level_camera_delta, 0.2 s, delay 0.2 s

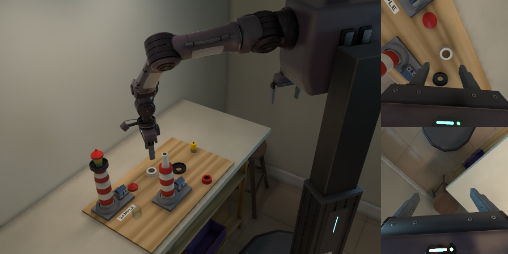R 401 807 1408, 0 100 0, -96 0 -30, 110. L -181 888 1143, 0 100 -1, -33 1 94, 64. Base. Camera 1021, -1 56 83, 100 2 0

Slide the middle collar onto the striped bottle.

R500500500 L498568505500500501500 B500500500
